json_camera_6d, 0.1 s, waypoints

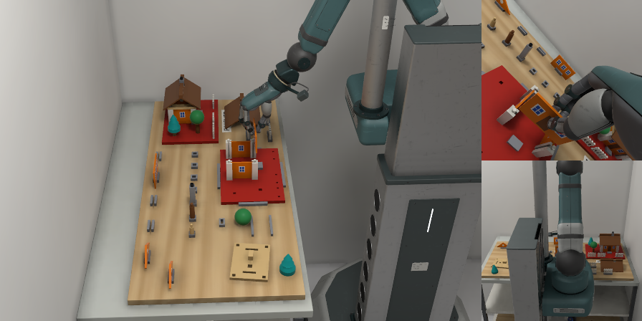R 37 -85 1734, -4 79 61, -99 5 -12, 1, tips 15 38 124, 23 54 125, 7 52 126. Base. Camera 1118, -1 -81 -59
{"arm": {"position": [0.037, -0.085, 1.734], "rotation": [0.129, 0.614, -0.779, -0.991, 0.051, -0.124], "gripper": 0.001, "thumb": [0.015, 0.038, 0.124], "index": [0.023, 0.054, 0.125], "middle": [0.007, 0.052, 0.126]}, "base": [0.000, 0.000, 0.000]}

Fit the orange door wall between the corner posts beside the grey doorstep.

{"arm": {"position": [0.035, -0.077, 1.745], "rotation": [0.120, 0.610, -0.783, -0.991, 0.024, -0.133], "gripper": 0.000, "thumb": [0.015, 0.043, 0.122], "index": [0.023, 0.052, 0.125], "middle": [0.006, 0.050, 0.124]}, "base": [0.000, 0.000, 0.000]}
